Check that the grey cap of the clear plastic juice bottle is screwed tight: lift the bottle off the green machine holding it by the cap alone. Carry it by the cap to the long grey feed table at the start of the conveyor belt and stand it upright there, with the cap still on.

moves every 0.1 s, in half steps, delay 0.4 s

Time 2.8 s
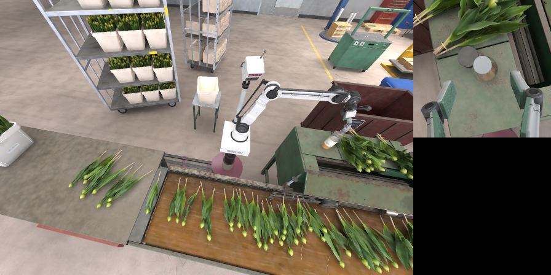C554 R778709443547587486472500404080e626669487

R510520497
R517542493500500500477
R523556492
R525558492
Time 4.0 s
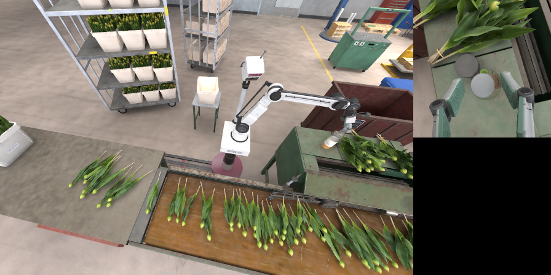C554 R786721440548587486472500404056e633671485

hold
hold
hold
hold
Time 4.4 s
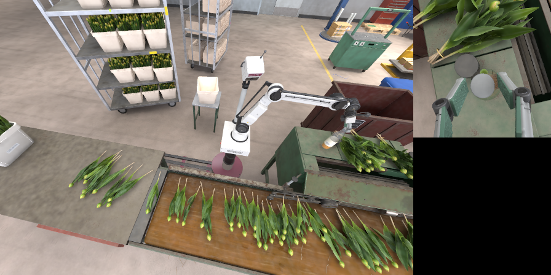C554 R786721440548587486472500404040e633671485

hold
R500488500
R500472500
R500448500
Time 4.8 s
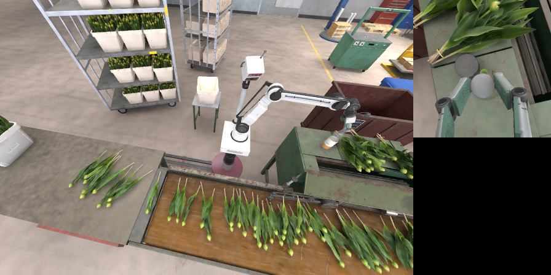C554 R786721440548587486472500404035e633671485

R500430500
R500412500
R500406500
R498412500
R498428500
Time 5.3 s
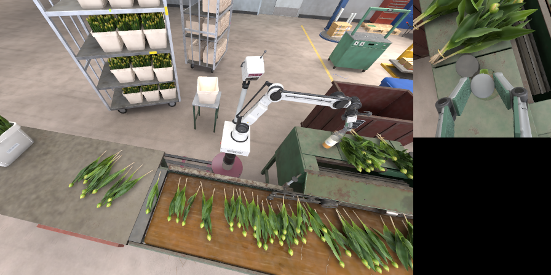C554 R786716440548587486472500404035e634672485

R498454500
hold
hold
hold
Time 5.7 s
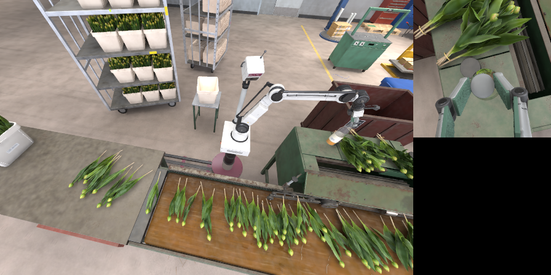C554 R786701440548587486472500404035e637673484

R500498500
hold
hold
B499500499
